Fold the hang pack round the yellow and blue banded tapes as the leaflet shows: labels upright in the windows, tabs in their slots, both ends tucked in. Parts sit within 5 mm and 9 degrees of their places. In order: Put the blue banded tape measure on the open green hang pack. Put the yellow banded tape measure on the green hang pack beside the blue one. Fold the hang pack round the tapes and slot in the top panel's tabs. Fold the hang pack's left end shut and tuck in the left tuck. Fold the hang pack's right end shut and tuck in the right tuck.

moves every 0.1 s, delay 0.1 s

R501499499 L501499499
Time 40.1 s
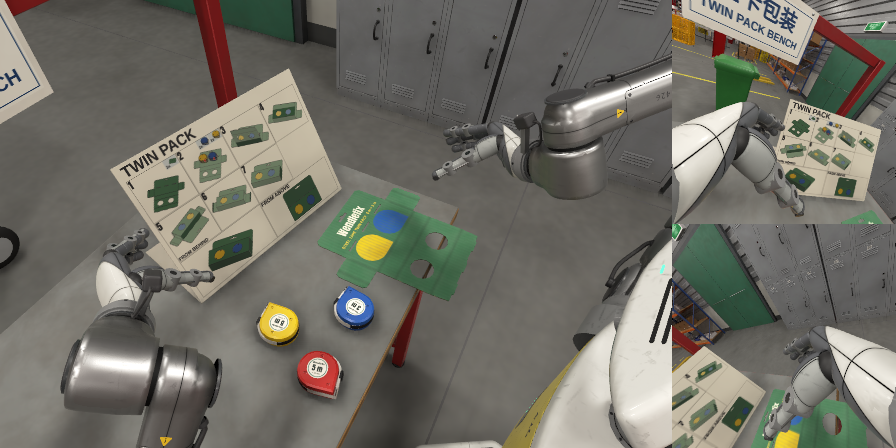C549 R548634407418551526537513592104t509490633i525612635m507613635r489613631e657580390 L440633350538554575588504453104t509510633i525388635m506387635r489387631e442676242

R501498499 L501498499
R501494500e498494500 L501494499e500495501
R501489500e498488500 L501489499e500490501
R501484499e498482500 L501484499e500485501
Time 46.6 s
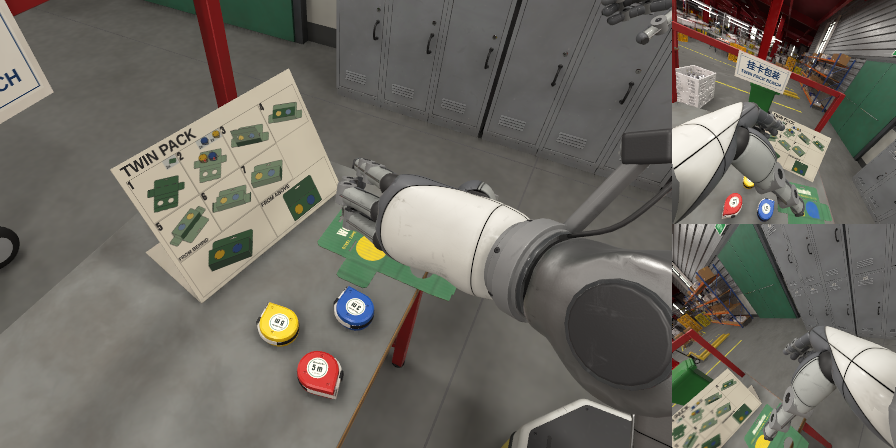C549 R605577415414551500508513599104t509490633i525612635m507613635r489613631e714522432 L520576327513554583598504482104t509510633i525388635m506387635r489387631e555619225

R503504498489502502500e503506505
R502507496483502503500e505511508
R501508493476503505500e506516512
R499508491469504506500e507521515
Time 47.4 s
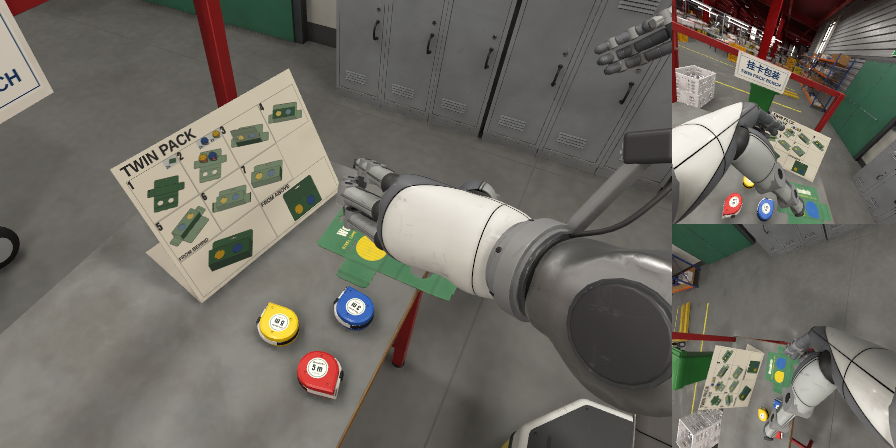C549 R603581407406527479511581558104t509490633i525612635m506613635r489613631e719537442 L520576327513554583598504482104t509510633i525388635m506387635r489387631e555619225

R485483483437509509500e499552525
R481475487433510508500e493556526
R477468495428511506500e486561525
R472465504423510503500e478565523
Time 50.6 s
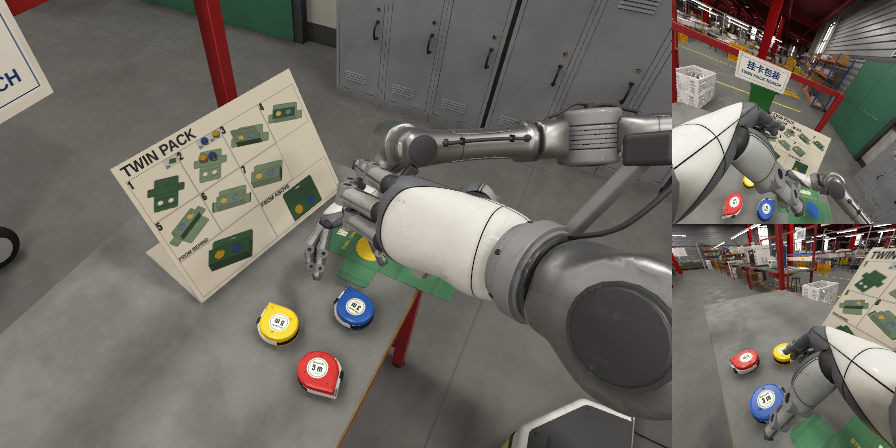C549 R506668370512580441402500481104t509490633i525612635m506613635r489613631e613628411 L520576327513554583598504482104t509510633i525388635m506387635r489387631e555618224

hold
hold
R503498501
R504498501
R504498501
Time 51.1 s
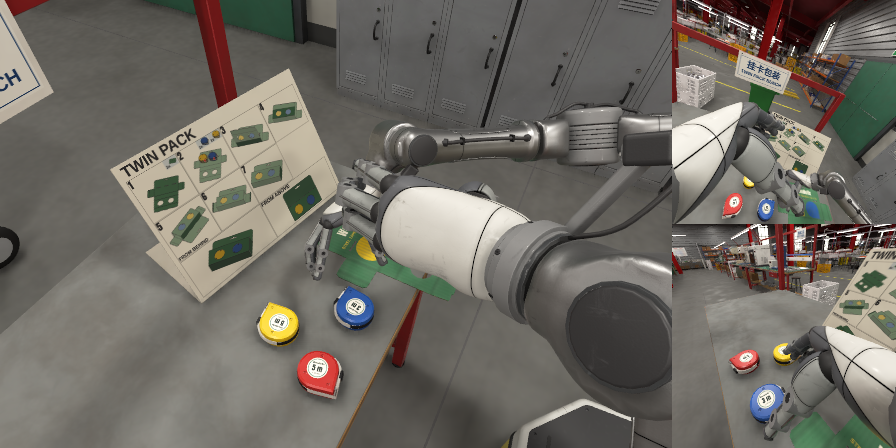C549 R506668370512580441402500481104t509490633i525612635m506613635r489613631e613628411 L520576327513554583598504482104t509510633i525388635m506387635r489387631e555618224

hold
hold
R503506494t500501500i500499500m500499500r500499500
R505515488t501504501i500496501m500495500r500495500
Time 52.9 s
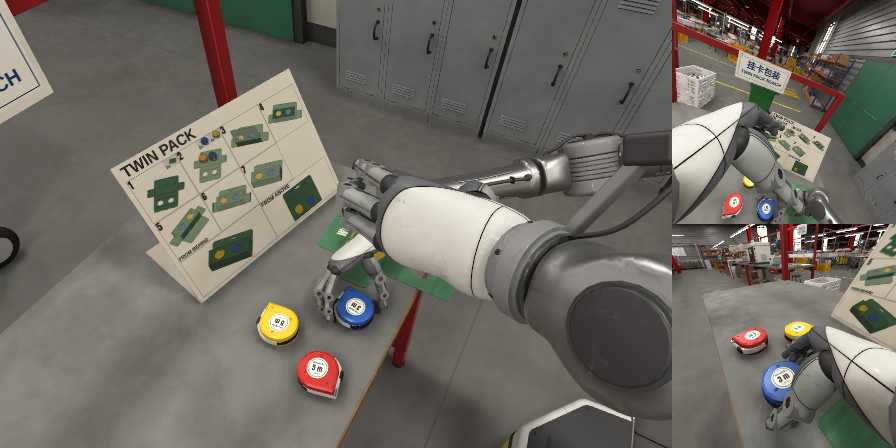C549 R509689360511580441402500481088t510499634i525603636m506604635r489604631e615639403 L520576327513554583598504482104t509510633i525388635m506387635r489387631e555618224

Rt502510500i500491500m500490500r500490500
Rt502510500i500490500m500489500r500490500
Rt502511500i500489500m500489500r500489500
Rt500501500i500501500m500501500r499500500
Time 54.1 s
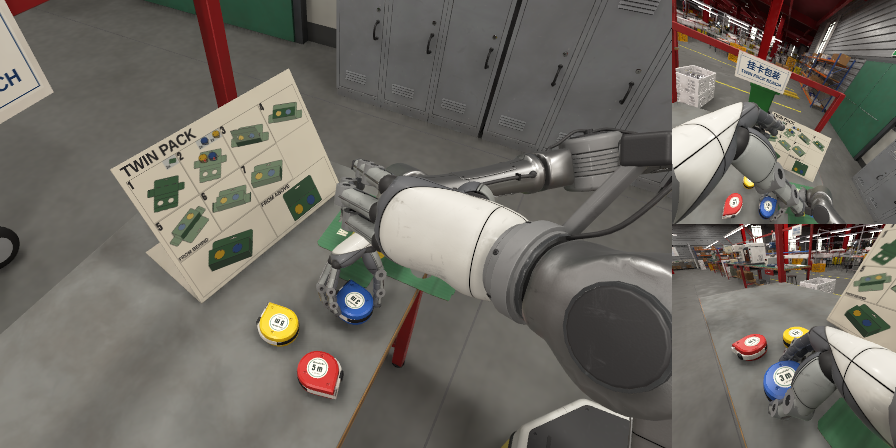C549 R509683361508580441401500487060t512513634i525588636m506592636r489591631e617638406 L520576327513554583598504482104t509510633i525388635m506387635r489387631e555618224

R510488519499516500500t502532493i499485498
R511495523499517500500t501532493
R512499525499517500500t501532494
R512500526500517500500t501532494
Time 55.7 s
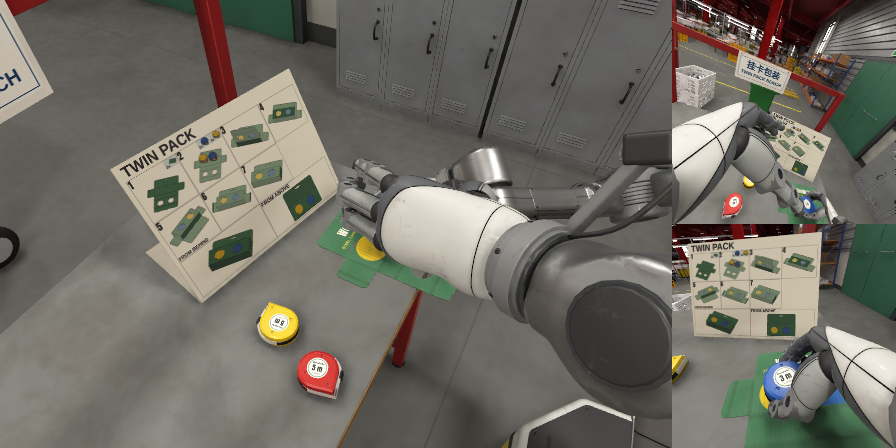C549 R524680404452580463439500579060t512513634i525587636m507592636r489591632e650664409 L520576327513554583598504482104t509510633i525388635m506387635r489387631e555619224

R510501524500518499500t500532494
R510501524500518499500t500533493
R510501523501517499500t500533493e498503493
R509501520501514500500t500533493
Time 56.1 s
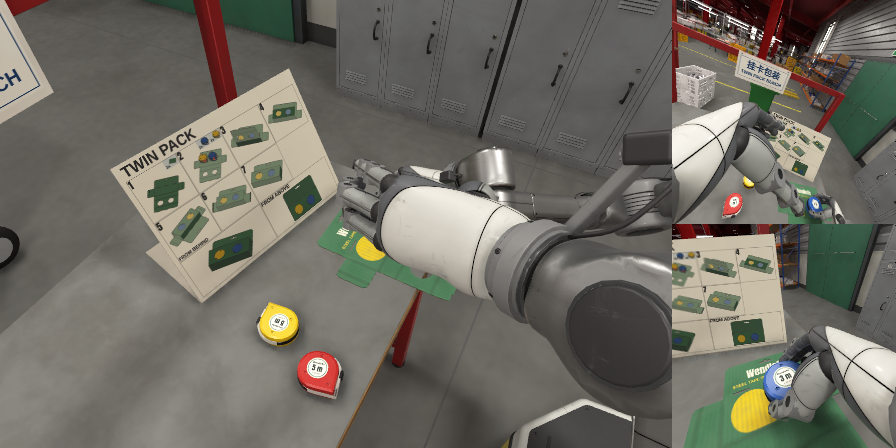C549 R528680416444580477462500593060t512513634i525587635m507592636r489591632e651667404 L520576327513554583598504482104t509510633i525388635m506387635r489387631e555618224

R505500512500509500500t500533493
R502500504t499533493
Rt499533493
Rt499533493
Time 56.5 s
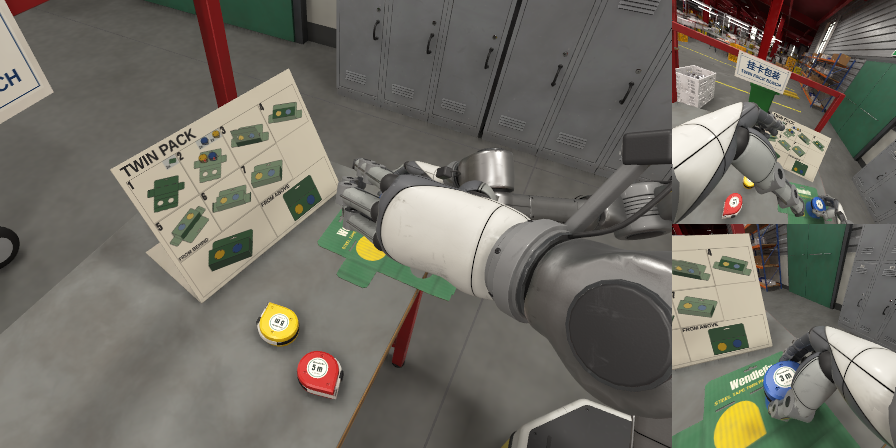C549 R530681420442580483473500596060t512513634i525587635m507592636r489591632e651668402 L520576327513554583598504482104t509510633i525388635m506387635r489387631e555619225

Rt499533493
Rt499533493
Rt499533493
R500499500t499533493
Rt499533493
Rt499533493r501495499
Rt499533493
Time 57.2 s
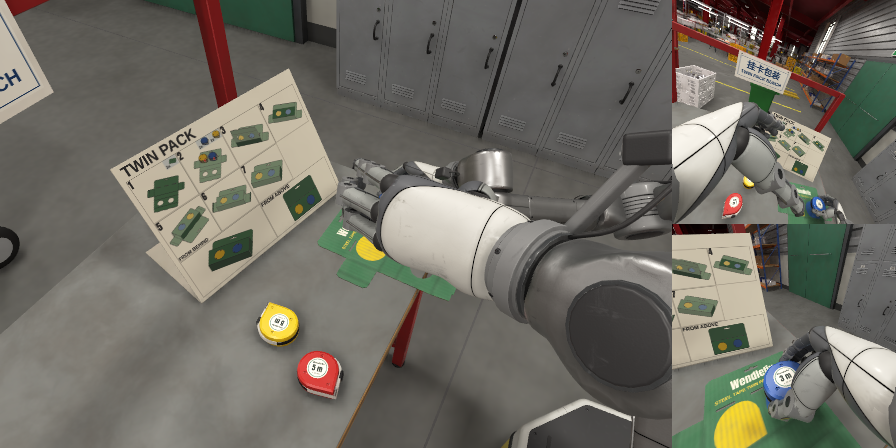C549 R529681420442580483472500596060t512513634i525587635m507592636r489591632e651668402 L520576327513554583598504482104t509510633i525388635m506387635r489387631e555619224

Rt499533493
R501502499500497500500t498533493
R499509498500492500500t498533493
R498514498500492500500t498533493
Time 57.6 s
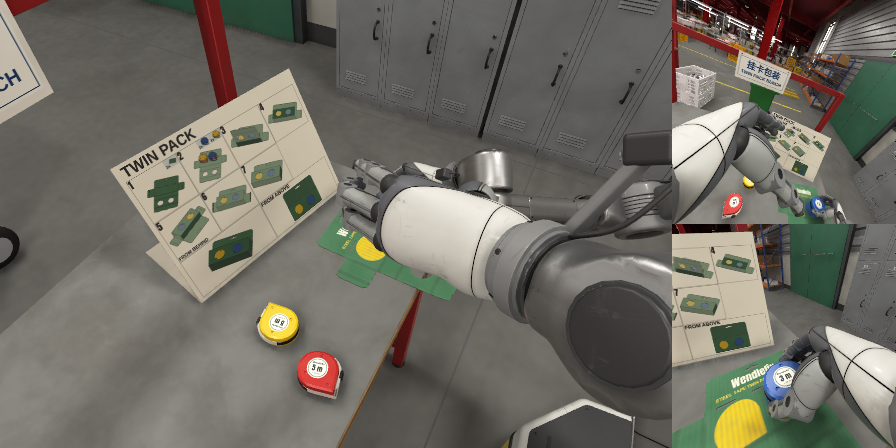C549 R529682420443580481469500595060t512513634i525587635m507592636r489591631e651668403 L520576327513554583598504482104t509510633i525388635m506387635r489387631e555619224

R500516499500496500500t498533493
R501512500t498533493
R502505500t498533493
Rt498533493
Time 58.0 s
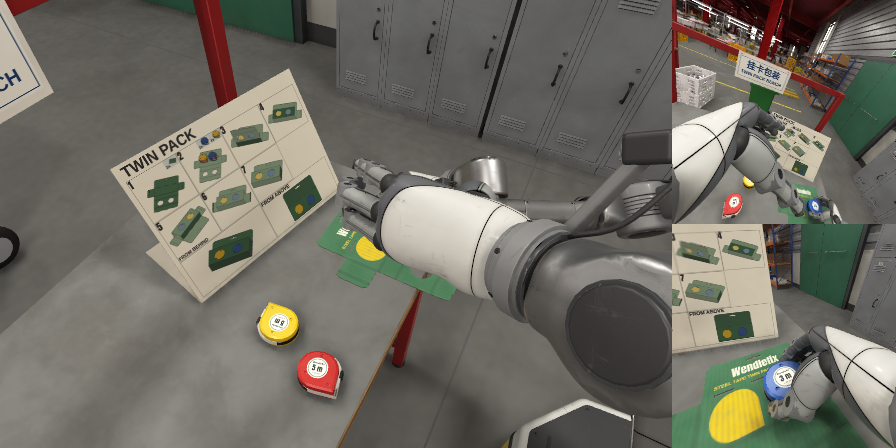C549 R528688419444580478464500593060t512513634i525587635m507592636r489591631e653668403 L520576327513554583598504482104t509510633i525388635m506387635r489387631e555619225

Rt498533493
R501499500t498533493
R501500500t498517498i500493499m500493499r500498500
Rt500501500i500499500m500499500r500499500 L502500500
Rt500499500i500501500m500501500r500501500
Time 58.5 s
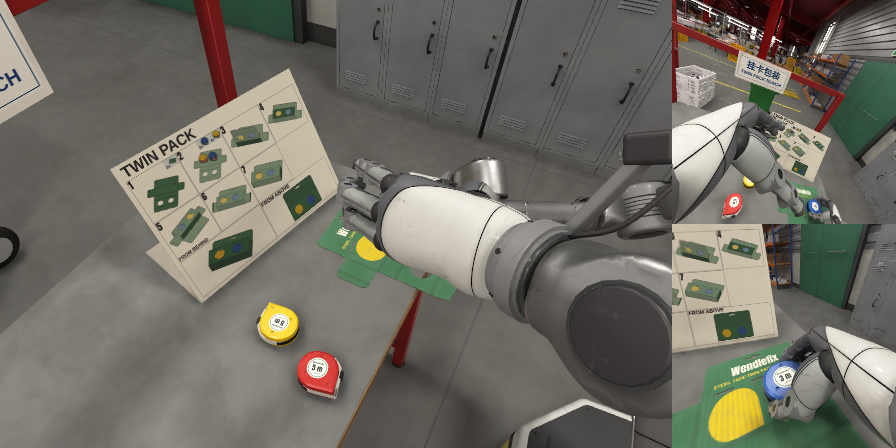C549 R529688419444580478464500593061t512513634i525587635m507592636r489591631e653669403 L520576327513554583598504482104t509510633i525388635m506387635r489387631e555619225

R501499500
Rt500501500i500501500m500501500r500502500
Rt500500499i500501500m500501500r500502500
R503493501t499496500i500505500m500505500r500505500 L499504502499498500500
R505480502t499492500i500508500m500508500r500508500 L495514504498494499500
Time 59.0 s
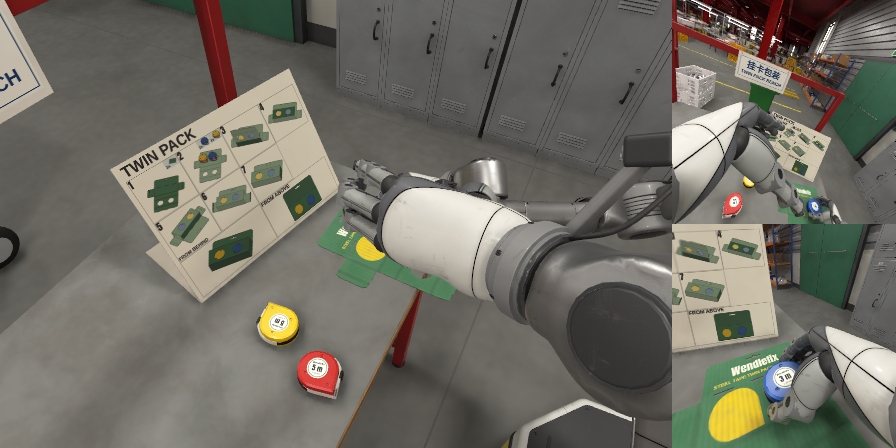C549 R529688419444580478464500593065t512510634i525589636m507594636r489593631e653669403 L520576327513554583598504482104t509510633i525388635m506387635r489387631e555619224

R509469502t498490500i500510500m500510500r500510500e499494511 L491525506498490499500
R513462502t499491500i500511500m500510500r499511500e500493513 L488536508497487498500
R517467499503497500500t499492500i500511500m500510500r499510500 L486542509496485498500
R521480492507492500500t499491500m500508500r500508500 L484544510495484498500
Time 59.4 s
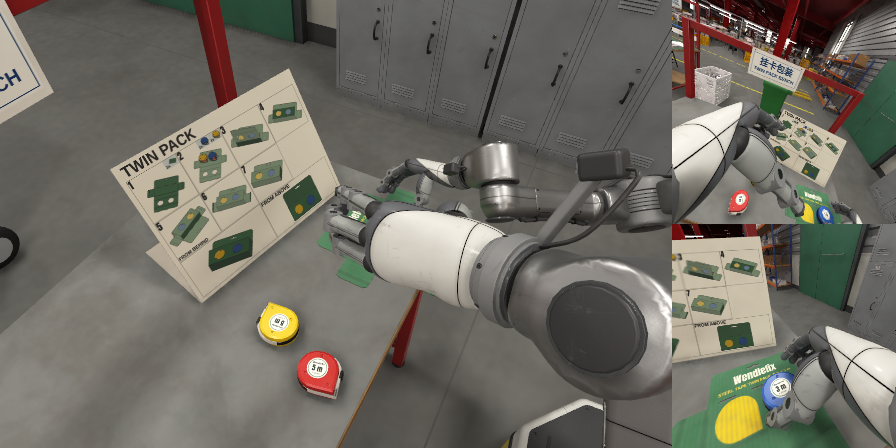C549 R532677420444580478464500593086t510500634i525600636m507605636r489604631e654667407 L515587329503557582600501495104t509510633i525388635m506387635r489387631e556624227

R526495485510489500500t499492500i500506500r500506500 L483545510495483498500
R529505480511487501500i500505499 L484545510495483498500
R530510479512486501500e535505510 L484545510495483498500
R531511478512486501500e535503511 L484545511495483498500
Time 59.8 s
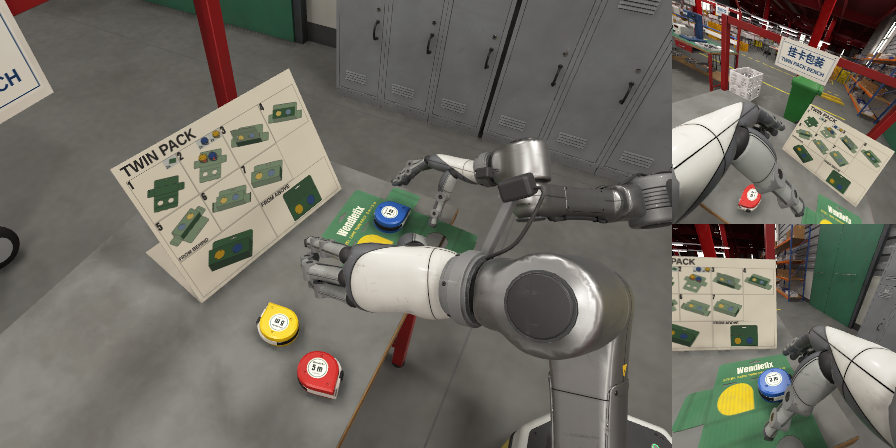C549 R542673414446582482451487586104t509489633i525611635m507612636r489613631e664669410 L507607333486563577598498520104t509510633i525388635m506387635r489387631e559633234

R531511477512486500500 L483546511495483497500
R531512477512486500500 L482546510495483497500e504514526
R531512478513485501500 L482545510495483498500e504512526
R531512477512485501500 L483545510495483498500e505511529
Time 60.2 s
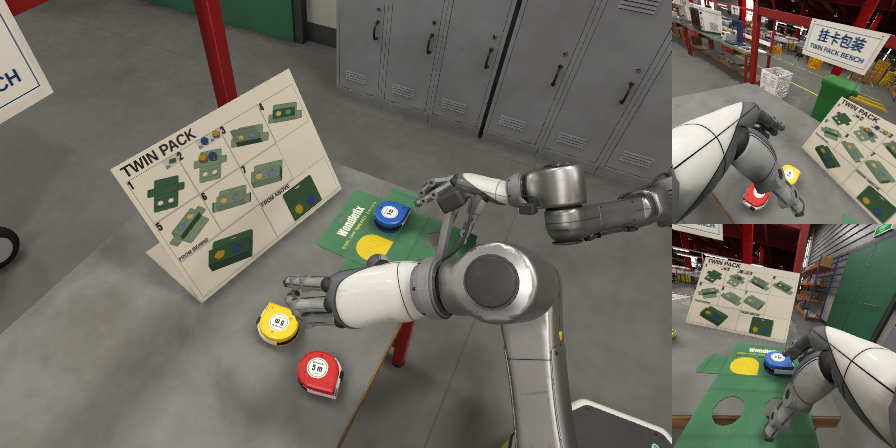C549 R555678405449585487435472570104t509489633i525608636m507612636r489613631e679671413 L498628337471569566590496543104t509510633i525388635m506387635r489387631e561641245

R531511477512486500500 L483546511495483498500e505510532
R531511477512486500500 L482546511495483498500e504508534
R531512477512486501500 L482545510496483498500e504506535
R531512477512486501500 L482543510496484498500e504503537
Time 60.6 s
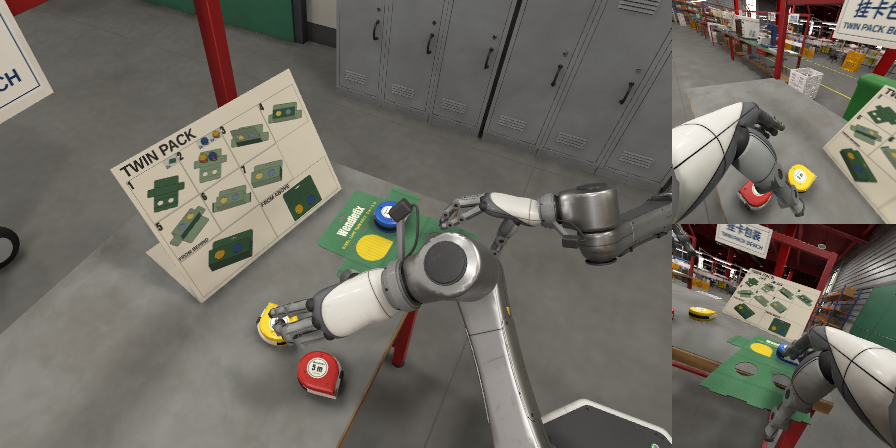C549 R569683395451587494422460548104t509489633i525608636m507612636r489613631e694669416 L490648341458574552576497564104t509510633i525388635m506387635r489387631e563645257

R532511477512485500500 L485539509496485498500e504501536
R531512478512485500500 L488530506497488499500e503499531
R529511478512487501500 L492519504498492499500e502498521
R527510480511488501500 L497508501
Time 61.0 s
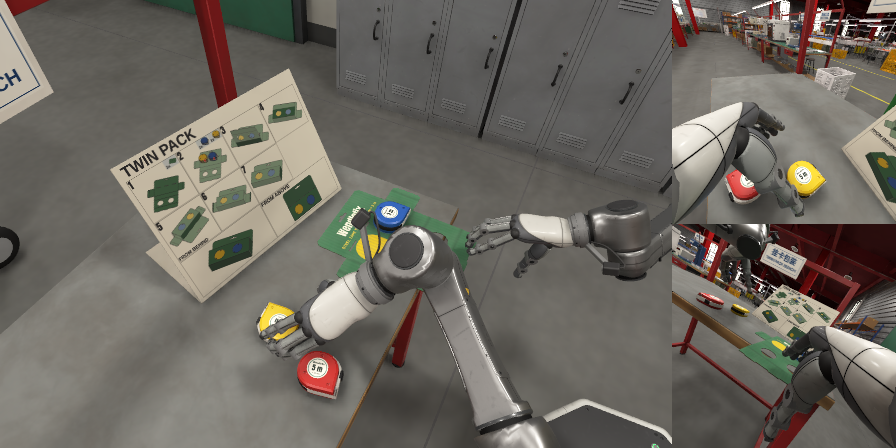C549 R582688386451587500415452523104t509489633i525608636m507613636r489613631e707666418 L483665345451578538561499579104t509510633i525388635m506387635r489387631e565646271

R520507485507491500500
R509503492
hold
R500500500500499500500
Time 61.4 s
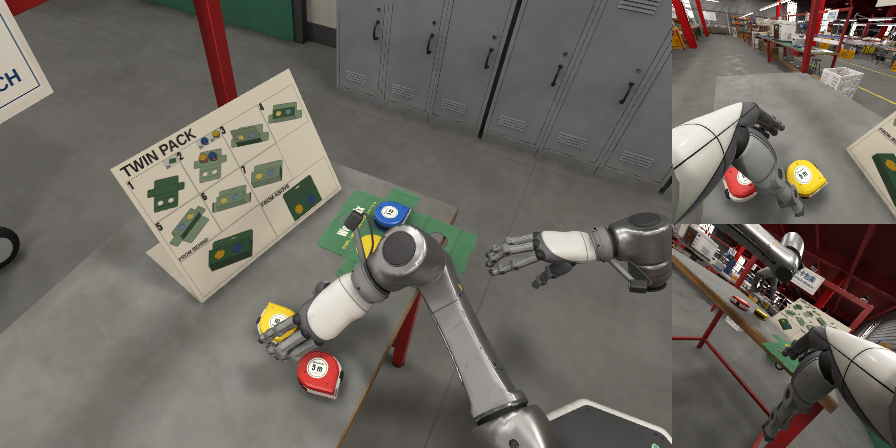C549 R590691380450587504414450507104t509489633i525608636m507613636r489613631e713665418 L482667345450579536559500581104t509510633i525388635m506387635r489387631e565646274

hold
hold
hold
L501499498
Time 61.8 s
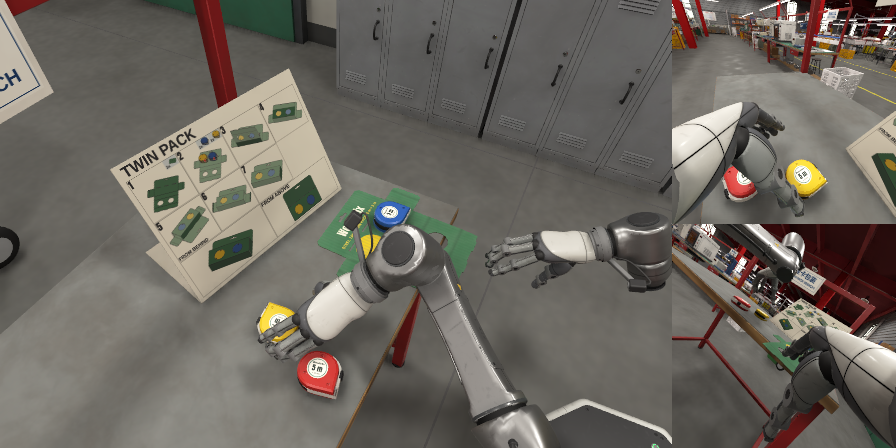C549 R590691380450587503414450506104t509489633i525608636m507613636r489613631e713664419 L482668345450579536559500581104t509510633i525388635m506387635r489387631e565646274

R500499498 L501498498
L501498498
hold
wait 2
L495506504t500497501i500503501m500503500r500504500
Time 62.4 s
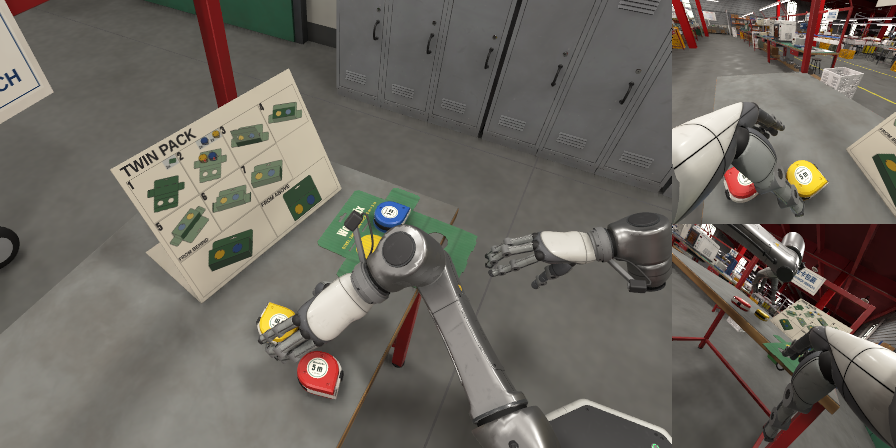C549 R590691379450587503414450506104t509489633i525608636m507613636r489613631e713664418 L482667345450579536559500581104t509510633i525388635m506387635r489387631e565646273

L490515509t501495501i500505501m500505500r500505500
L487522512m500505500r500505500
L486526513500501501500t501496500i500503500m500505500r500505500
L489526510t501497499i500503499m500505500r500504500
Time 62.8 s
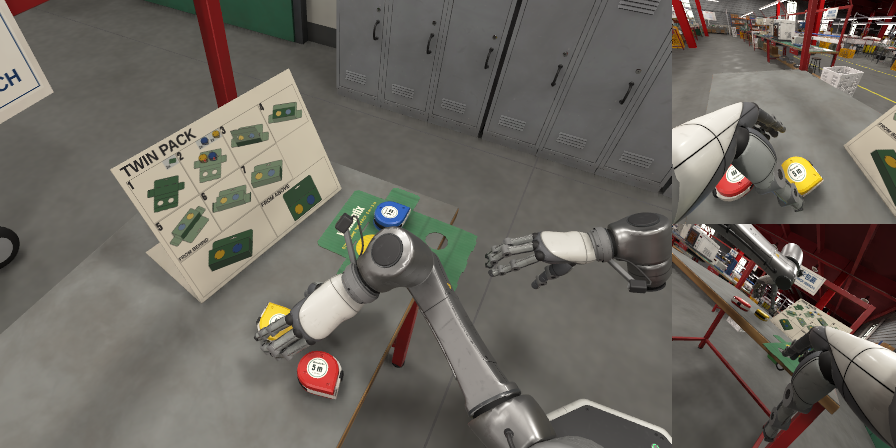C549 R590691379450587503414450506104t509489633i525608636m507613636r489613631e713664418 L478673349451579536559500581097t509505634i525393636m506392635r489392631e566645278

L493525506t501497500m500503500
L496523503t500495501i500502500m500502500
L497520502t500499500e502497510
L499512501
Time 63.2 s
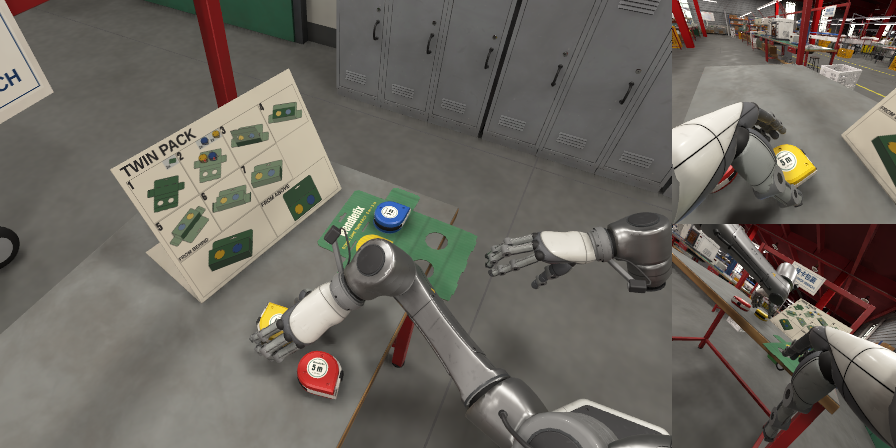C549 R590691379450587503414450506104t509489633i525608636m507613636r489613631e713664418 L473685352450579536559500581089t510501634i525396635m506396635r489395631e567645285

hold
Lt500501500
hold
Lt500498500m500502500r500502500
L501500499t501494500i500504500m500505500r500505500
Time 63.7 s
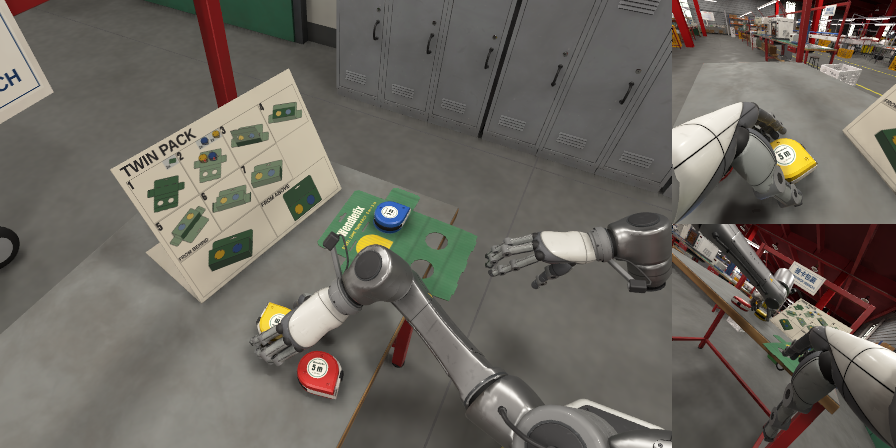C549 R590691379450587503414450506104t509489633i525608636m507613636r489613631e713664418 L473688353450579536559500581089t510501634i525396636m506397635r489395631e568644286

Lt501491500i500507500m500508500r500509500
Lt502490500i500510500m500510500r500510500
Lt502490500i500510500m500511500r500511500
Lt502490500i500510500m500511500r500511500
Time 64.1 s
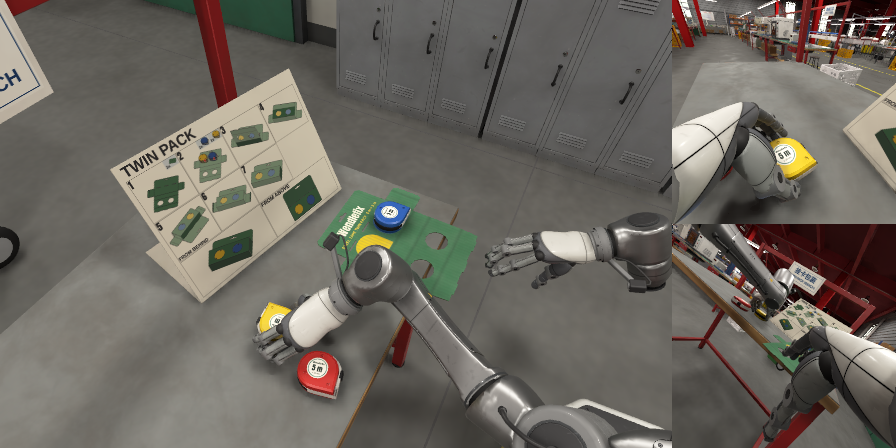C549 R590691379450587503414450506104t509489633i525608636m507613636r489613631e713664418 L473688353450579536559500581069t512491634i525405636m506406635r489406631e568644286

Lt501497500i500509500m500505500r500505500
Lt500502500i500504500m500499500r500504500
Lt500496500m500502500r500503500
Lt501482498i500507499m500505499
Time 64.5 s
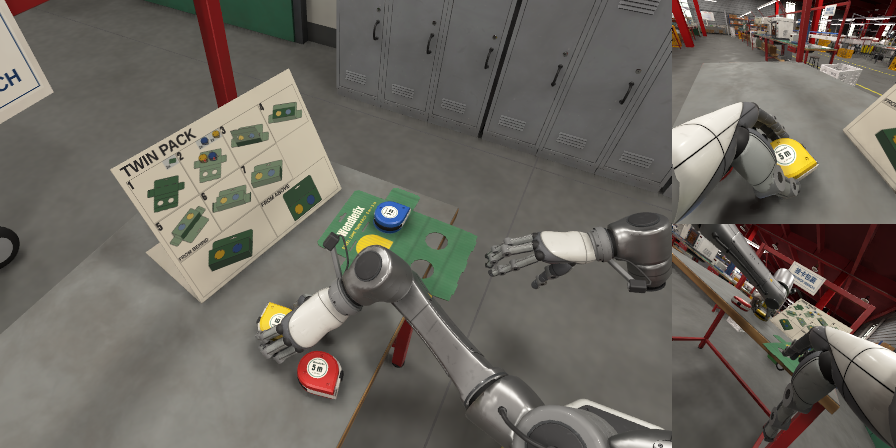C549 R590691379450587503414450506104t509489633i525609636m507613636r489613631e713664418 L473688353450579536559500581062t512490634i525413636m506410636r489414631e568644286

L501497499t502470495i499513498m500509498
L501487499500501500500t503467494i499516497m500510498
L501475499500503500500t503467494i499519497m500513498r500501500
L502467500500506500500t503467494r500505499
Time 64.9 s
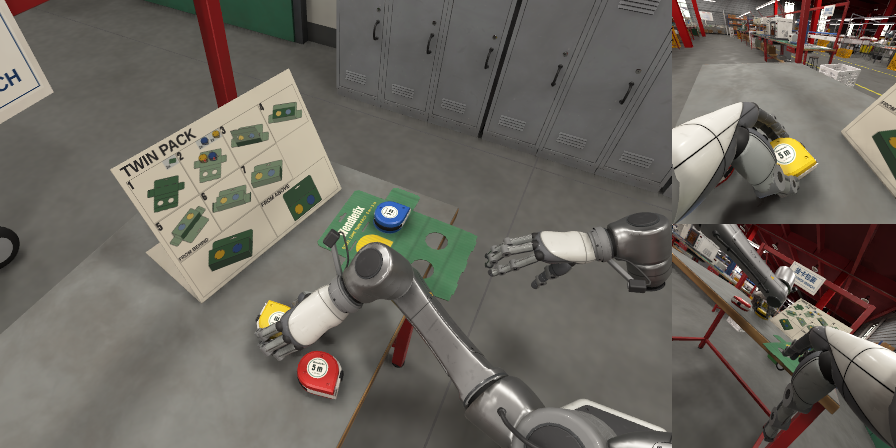C549 R589691380450587503414450506104t509489633i525609636m507613636r489613631e713664418 L473685353451579537560500580058t513486634i525413635m507410635r489416631e567644285

L504465502500510500500t502467493
L508475506500514500500t503467493i498519497
L512489510500516500500t503467493e495500482
L515497514500517500500t503468493i498518497
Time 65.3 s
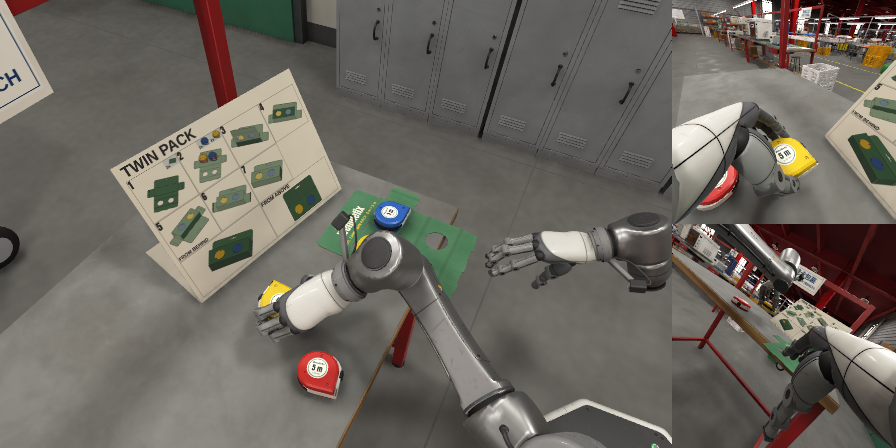C549 R590691379450587503414450506104t509489633i525609636m507613636r489613631e713664418 L476674356458579544573500568058t513486634i525413635m507411636r489417631e564643278

L516499516501518500500t502468493r500503500
L517499517501518500500t502468493
L518499517501518500500t502469494
L517499516500518500500t502470494i499517498
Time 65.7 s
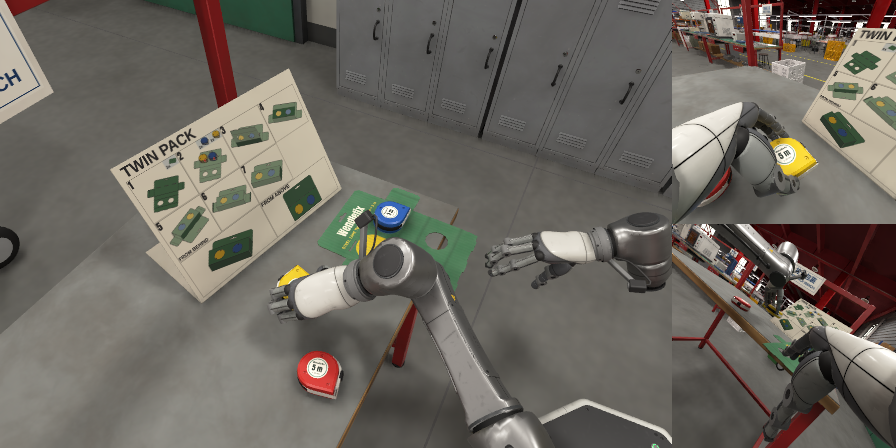C549 R590691379450587503414450506104t509489633i525609636m507613636r489613631e713664418 L483674364471579554588500547058t513486634i525413635m507411636r489417631e564644272

L517500516500518500500t502470495m499512498e496496491
L517500517501518500500t502472495i499516498m499511498e495495493
L516499517501518500500t502473495i499515498
L516499517500518499500t502474495i499514498m500510498
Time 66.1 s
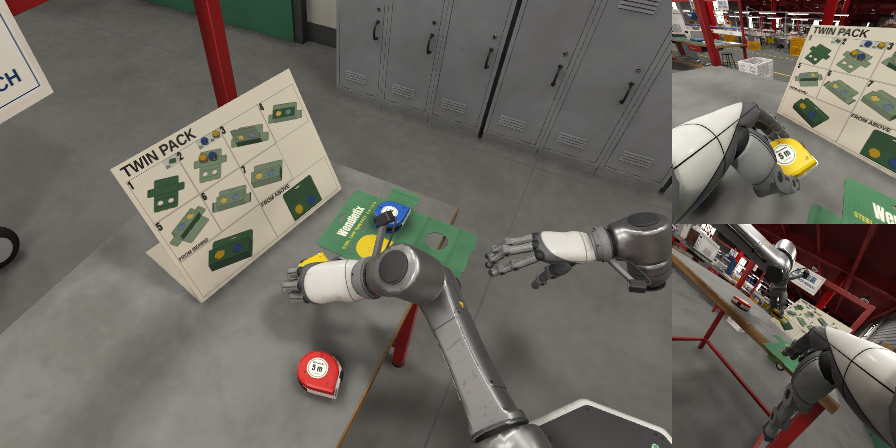C549 R590691379450587503414450506104t509489633i525609636m507613636r489613631e713664418 L491674371486579560598501522058t512487634i525414636m506411636r488418631e563644267

L517499518500518499500t502474496
L517499518501518500500t502472495i499515498m500511498
L516499517501518500500t502470494i499516497
L516499517500518500500t502469494m500512498e490486502
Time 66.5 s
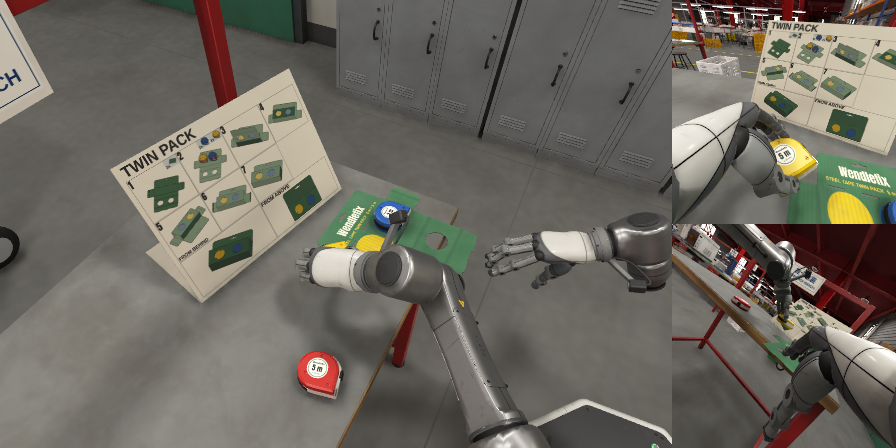C549 R590691379450587503414450506104t509489633i525609636m507613636r489613631e713664418 L499675380503579561600500495058t512487634i525414636m507411636r488418631e561641266

L516499518500518500500t502469494e489484504
L516499518500518500500t502469494i498516498e490484507
L516499518500517499500t502469494e490481509
L517498518500517499500t502470494m499511498
